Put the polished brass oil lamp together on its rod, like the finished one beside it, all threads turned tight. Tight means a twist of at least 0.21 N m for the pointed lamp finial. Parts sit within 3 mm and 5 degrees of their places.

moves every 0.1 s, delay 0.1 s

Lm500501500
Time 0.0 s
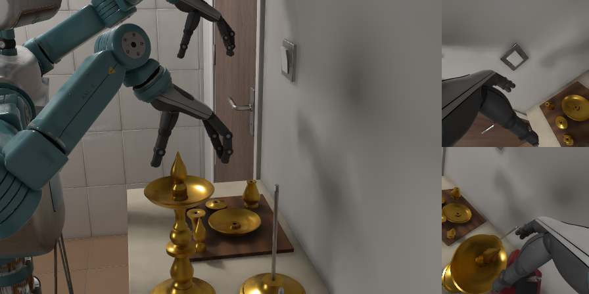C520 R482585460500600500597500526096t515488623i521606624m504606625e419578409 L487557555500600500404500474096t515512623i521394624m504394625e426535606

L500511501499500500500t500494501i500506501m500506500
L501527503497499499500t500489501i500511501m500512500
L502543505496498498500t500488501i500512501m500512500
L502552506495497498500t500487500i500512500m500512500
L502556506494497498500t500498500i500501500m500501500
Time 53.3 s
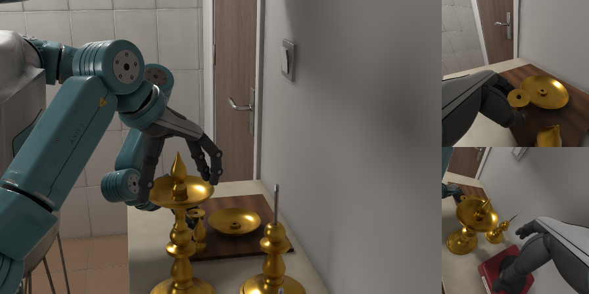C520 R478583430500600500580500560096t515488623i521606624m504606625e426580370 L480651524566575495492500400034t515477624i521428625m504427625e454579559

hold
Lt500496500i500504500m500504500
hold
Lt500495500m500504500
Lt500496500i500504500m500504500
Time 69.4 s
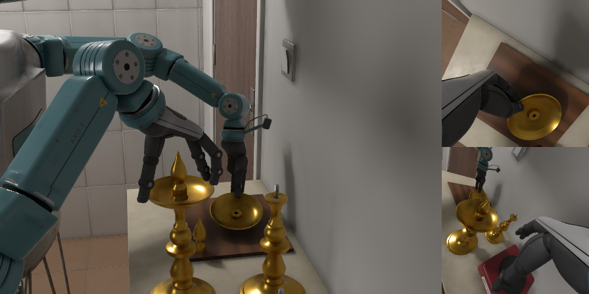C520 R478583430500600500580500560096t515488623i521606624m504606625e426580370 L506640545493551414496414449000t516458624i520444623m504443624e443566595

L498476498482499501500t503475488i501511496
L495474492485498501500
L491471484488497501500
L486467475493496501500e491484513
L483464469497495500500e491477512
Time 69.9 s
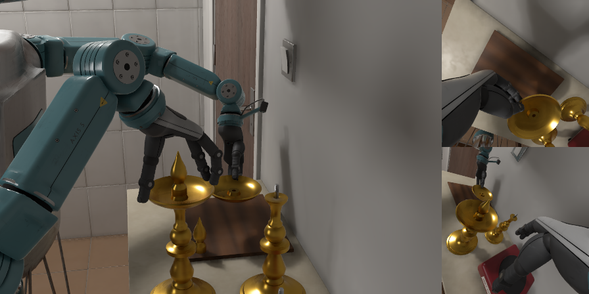C520 R478583430500600500580500560096t515488623i521606624m504606625e426580370 L502626539496533406499406467000t516458624i522444624m505442624e438564601

L485463465499494500500e497476505
L491462464499494500500
L499461465499494500500
L507461466499494500500
L516461469499494500500
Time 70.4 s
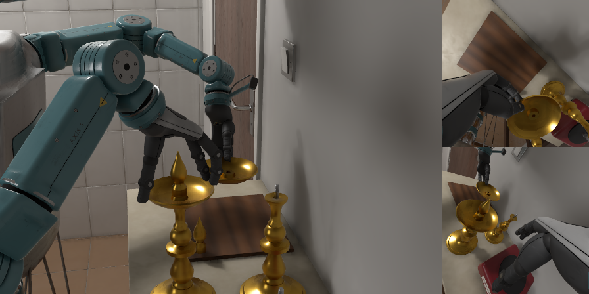C520 R478583430500600500580500560096t515488623i521606624m504606625e426580370 L501605519508533406503406467000t516458624i522444624m505442624e439552600

L522463470499494500500
L526465470498494500500
L526469468498494500500
L522478463499494500500e517487465
L516488458499494500500e515490464
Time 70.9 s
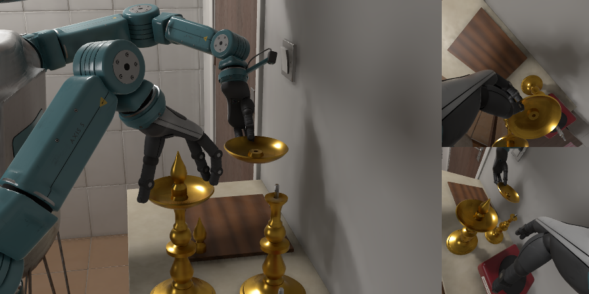C520 R478583430500600500580500560096t515488623i521606624m504606625e426580370 L512590503517533407506406468000t516458624i522443624m505442624e448544584

L510497456499494500500
L508500458499495499500
L505506467499496499500
L504509476499497499500
L502507488499498500500
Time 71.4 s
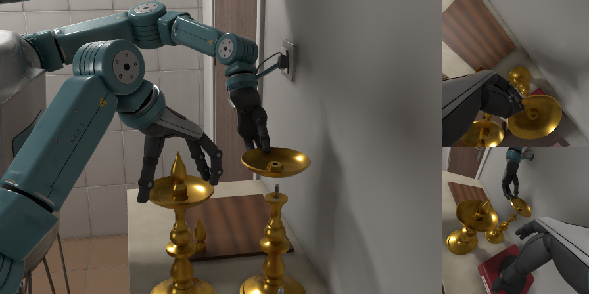C520 R478583430500600500580500560096t515488623i521606624m504606625e426580370 L517592484524533409509406468000t516458624i522443624m505442624e454544568

Lt502475487m500508497
hold
hold
L500499500499500499500
hold
hold
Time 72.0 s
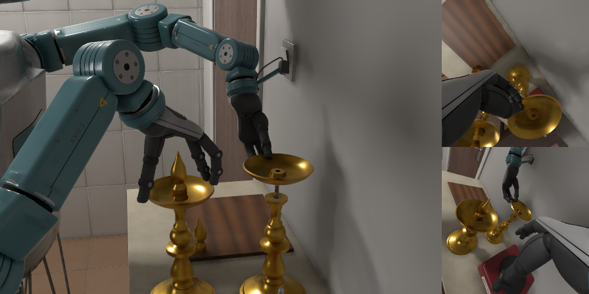C520 R478583430500600500580500560096t515488623i521606624m504606625e426580370 L517593483525533409509405469000t516458624i522443624m504442624e454544567

L499503500499500498500
L498507500499500497500
L498508500
L500505500
L500504501
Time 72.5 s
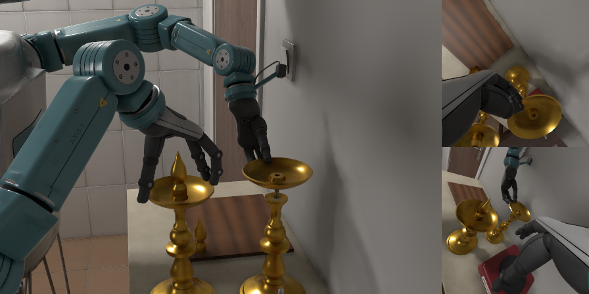C520 R478583430500600500580500560096t515488623i521606624m504606625e426580370 L517596483526532409507405469000t516458624i522443624m504442624e454545568

L500504501
L500503500
L500502500
L500501500
hold
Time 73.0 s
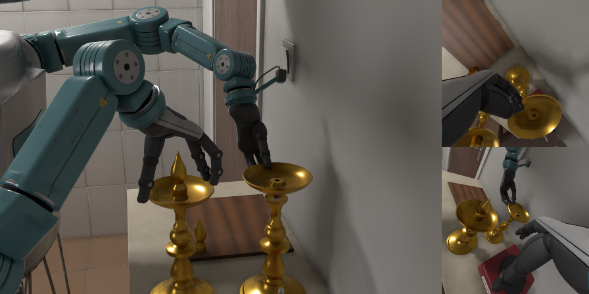C520 R478583430500600500580500560096t515488623i521606624m504606625e426580370 L517598483526532409507405469000t516457624i522443624m504442624e454546568

hold
hold
L499501500500500499500
L499504500
L499505500500501500500
L500506500
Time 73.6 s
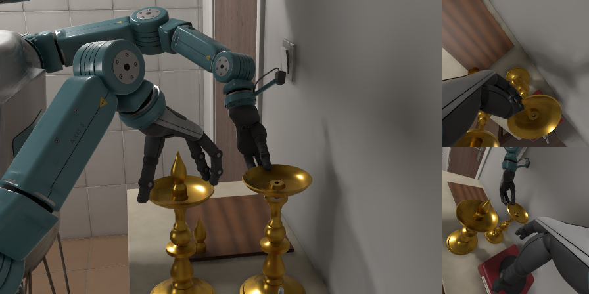C520 R478583430500600500580500560096t515488623i521606624m504606625e426580370 L517600483525533409506406468000t516457624i522443624m504442624e455547568

hold
L499501500
hold
hold
hold
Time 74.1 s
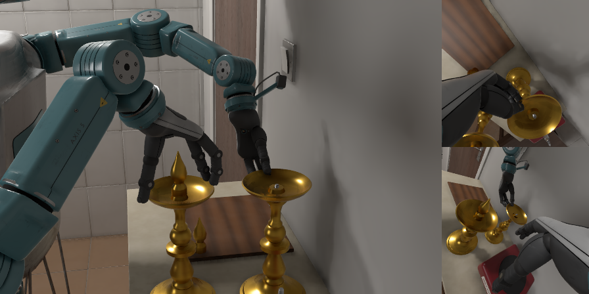C520 R478583430500600500580500560096t515488623i521606624m504606625e426580370 L517601483525533409506406467000t516457624i522443624m504442624e455547567

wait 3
L499499501
hold
hold
L499503501
L499506501
L499506501499500501500
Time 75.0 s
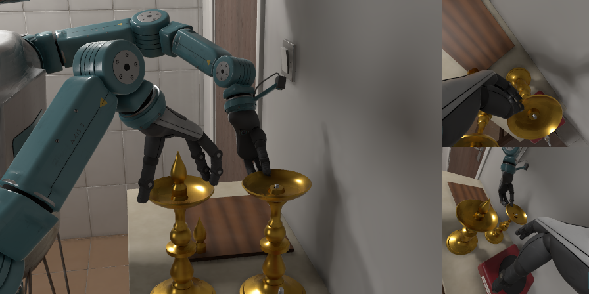C520 R478583430500600500580500560096t515488623i521606624m504606625e426580370 L516602483525533409506406468000t516457623i522443624m504442625e455548568

hold
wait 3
Ri501500500
Ri502500500m501500500
Rm502500500
Ri502500500m502500500
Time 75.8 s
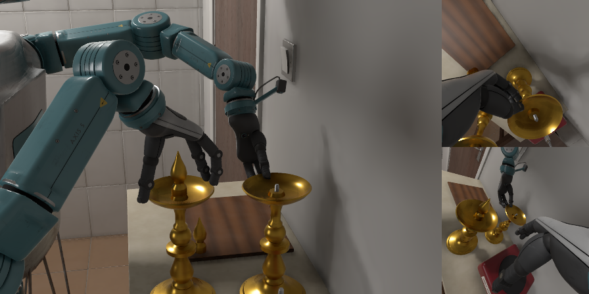C520 R478583430500600500580500560096t515488623i523605624m505606625e426580370 L516603483525533409507406468000t516457623i522443624m504442625e455549567

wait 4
Rt500505501i500492501m500494500 L499500501500500500500t500487495i499506498m500504499
Rt500510501i500486501m500489500 Lt500501500i500501500m500501500
Rt500511501i500486500m500488500 Li500499500m500499500
Rt500513500i500489500m500488500 Lt500501499i500498500m500497500
Rt500512500i500488500m500488500 L500500500t500500499i500497500m500497500
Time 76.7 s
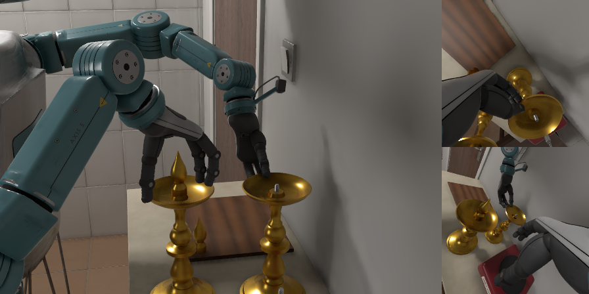C520 R478583430500600500580500560076t515500624i524589625m506593625e426580370 L516603483525533409507406468004t516461624i522442624m504441625e455549567

Rt500512500i500487500m500488500 Lt500501499i500497500m500496500
Rt500512500i500494500m500488500 Lt500512500i500490501m500491500
Rt500509500i500495500m500495500 Lt499521500i500484501m500486500
Rt500503500m500495500 Lt499523500i500480501m500483500
Rt500503500 Lt499520501i500480501m500484501
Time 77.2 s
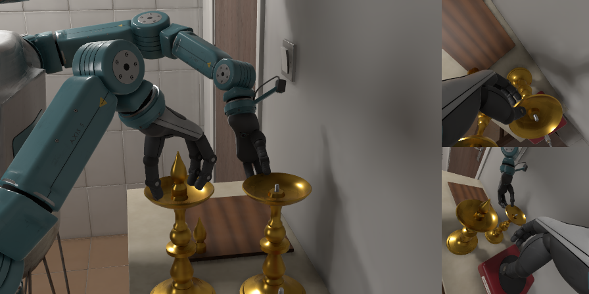C520 R478583430500600500580500560048t515515624i524578625m506580625e426580370 L516603483525533409507406468031t516475624i522429625m504429625e455549567

Rt500503500i500498500m500497500 Lt500518500i500481500m500482500
Rt500501500i500499500 Lt500517500i499482500m500482500
Rt500501500i500501500 Lt500514500m500486500
Ri500501500 Li500495500m500493500
Li500501500
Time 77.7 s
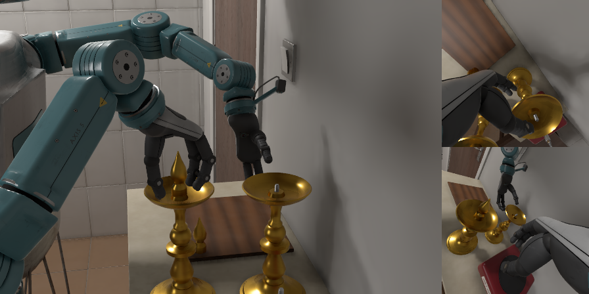C520 R478583430500600500580500560044t515517624i524576625m506576625e426580370 L516603483525533409507406468084t515501624i521401626m504404625e455549567

hold
R497494506500502500500 L498499507
R493485517500505500500 L494497520501501499500
R488476530500508500500e526483514 L491494530502504497500
R485472539500510500500e530469516 L489493530504510494500
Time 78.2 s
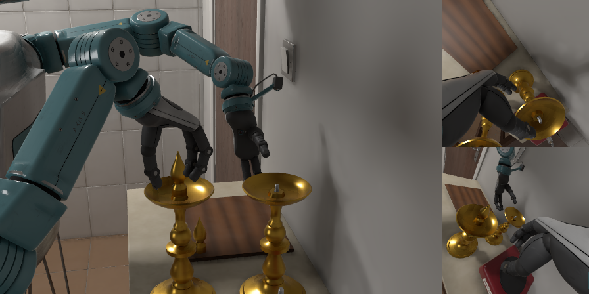C520 R476578436500600500583500555044t515517624i524576625m506576625e432577373 L514602490523534409505406466085t515504624i521403626m504403625e453547574

R483473543500511500500e531459519 L488493524506514492500
R483477546500512500500e532455524 L489494516507515491500
R483481549501512500500e530452530 L491494513508515491500
R484486551501512500500e527452535 L491495512508516491500
R484490552501511500500e522450540 L491494511507516490500
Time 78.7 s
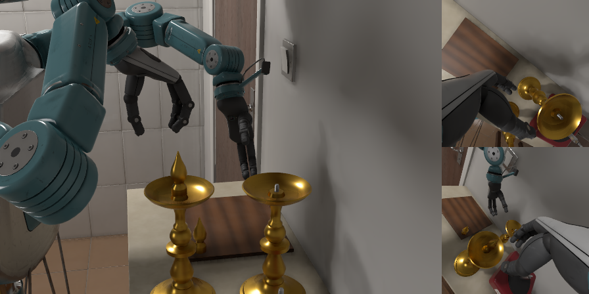C520 R467567461500600500593500536044t515518624i524576625m506576625e448553387 L508599499505543410480412457085t515504624i521403626m504403625e449544582

R485494552501511500500e516449544 L491494510507516491500
R486499552501512500500e511450548 L491494511507515491500
R489506553501513500500e511463557 L491494511507515491500
R493515550500514500500e512480559 L491494510507515490500
R499526545501515500500 L491494510507515491500
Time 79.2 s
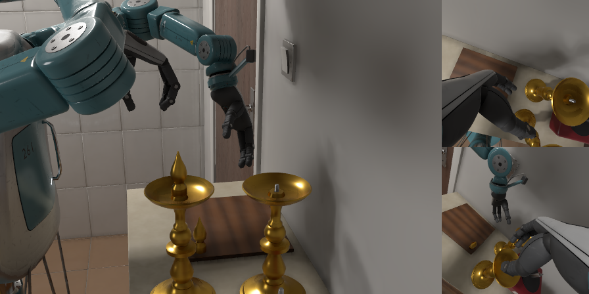C520 R461570490500600499599500512044t515518624i524576625m506576625e455532415 L502596506488556418450425456085t515504624i521403626m504403625e446541587

R506535536501515500500 L491494510507516491500
R511544525501514500500 L491495510507516491500
R516549516501512500500 L491494510507515491500e492491508
R518551510501511500500 L490494509507515491500
R519550506500511500500 L490494509507515491500
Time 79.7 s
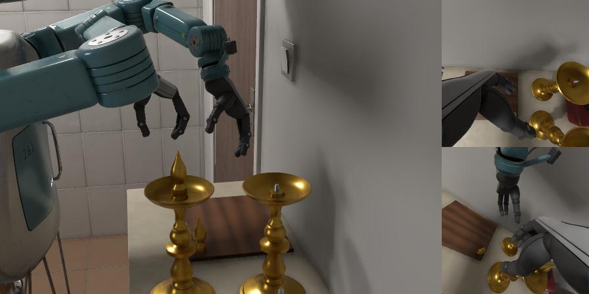C520 R467591501500600500599500490044t515518624i524576625m506576625e460542432 L497594511478568430430439464085t515504624i521403626m504403625e442537591

R519550506500511499500 L490494510507516491500
R519551506500511499500e503527514 L490494510507516491500
R519551506500511500500e502528514 L490494510507516491500
R519550506501511500500e500529516 L490494510507515491500
R519551506501511500500e499530515 L490495509507515491500
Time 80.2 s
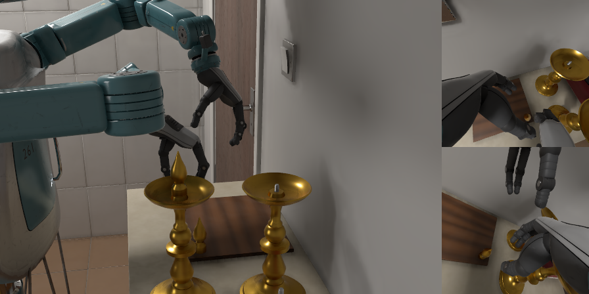C520 R477618504499600500595500470044t515518624i524576625m506576625e462557440 L492591517473580446412456480085t515504624i521403626m504403625e438535596

R517545506500510499500e497532515 L489494509507515491500
R514537505500508499500e495538511 L489495510507515491500
R509523503500505499500e495530505 L489494510507516491500
R504511501 L489494509507516491500
L489495509507515491500
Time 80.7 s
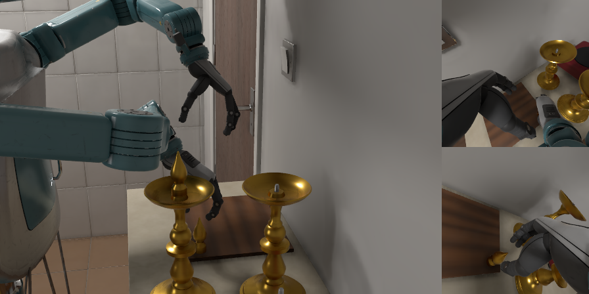C520 R483634506500600499591500459044t515518624i524576625m506576625e460572445 L485588523475591467403475504085t515504624i521403626m504403625e433533601

L489495510507515491500
L489494510507515491500
L489494509507516491500
L489495509507516491500
L488495510507515491500
